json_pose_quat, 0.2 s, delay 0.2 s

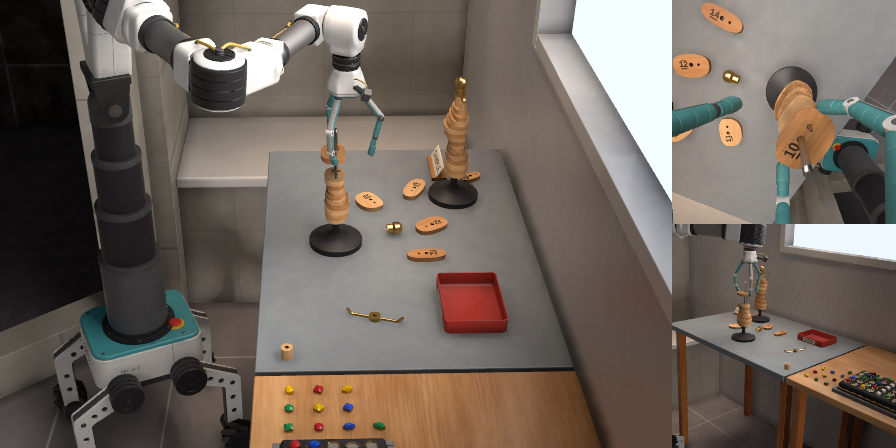R 429 -417 243, 0 1 -100, -92 40 1, 86, tips 0 -56 200, 41 22 200, -40 22 200. Base. Camera -367 -2156 1285, 34 77 -54, 91 -41 0
{"arm": {"position": [0.429, -0.417, 0.243], "rotation": [0.002, -0.550, 0.835, 0.005], "gripper": 0.086, "thumb": [0.000, -0.056, 0.200], "index": [0.041, 0.022, 0.200], "middle": [-0.040, 0.022, 0.200]}, "base": [0.000, 0.000, 0.000]}

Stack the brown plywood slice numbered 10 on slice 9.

{"arm": {"position": [0.429, -0.418, 0.196], "rotation": [0.003, -0.550, 0.835, 0.004], "gripper": 0.071, "index": [0.016, 0.019, 0.197], "middle": [-0.016, 0.019, 0.197]}}
